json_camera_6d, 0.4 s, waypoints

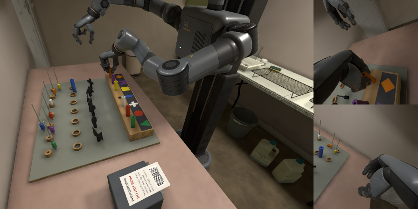R -391 -347 875, -10 79 60, -94 13 -33, 34, tips 16 21 123, 26 72 124, 6 73 125, -13 40 67. L -250 -185 861, -15 77 62, 92 33 -19, 7, tips 17 -34 123, 25 -59 125, 6 -55 123, -14 -43 56. Base. Camera 1315, 10 -79 -60
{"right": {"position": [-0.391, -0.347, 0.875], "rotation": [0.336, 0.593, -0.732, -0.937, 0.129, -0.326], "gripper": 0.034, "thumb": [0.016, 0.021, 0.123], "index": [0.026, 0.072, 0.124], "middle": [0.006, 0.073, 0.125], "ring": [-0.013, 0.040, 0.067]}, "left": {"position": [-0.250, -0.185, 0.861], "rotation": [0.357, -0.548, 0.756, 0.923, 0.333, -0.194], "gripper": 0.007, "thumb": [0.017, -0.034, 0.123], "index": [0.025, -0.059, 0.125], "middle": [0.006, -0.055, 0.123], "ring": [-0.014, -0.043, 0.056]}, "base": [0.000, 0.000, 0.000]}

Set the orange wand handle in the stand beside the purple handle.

{"right": {"position": [-0.391, -0.347, 0.875], "rotation": [0.336, 0.593, -0.731, -0.937, 0.129, -0.326], "gripper": 0.035, "thumb": [0.017, 0.021, 0.123], "index": [0.026, 0.072, 0.124], "middle": [0.006, 0.073, 0.125], "ring": [-0.013, 0.040, 0.067]}, "left": {"position": [-0.251, -0.179, 0.865], "rotation": [0.357, -0.549, 0.756, 0.923, 0.332, -0.194], "gripper": 0.000, "thumb": [0.020, -0.057, 0.113], "index": [0.024, -0.042, 0.118], "middle": [0.006, -0.044, 0.117], "ring": [-0.014, -0.044, 0.056]}, "base": [0.000, 0.000, 0.000]}
